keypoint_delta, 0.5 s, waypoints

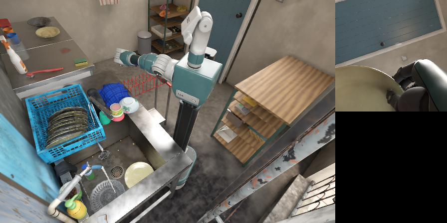R -19 895 1380, 78 60 17, 27 -58 77, 0, tips 16 58 119, 21 71 125, 4 68 125, -13 67 122, -27 69 110. Base. Camera 1251, 7 75 66, 100 -9 0

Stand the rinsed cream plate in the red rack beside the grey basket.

R510548496490510505491510504t500515491i500487497m500494498r500499500l500499500 B500500500
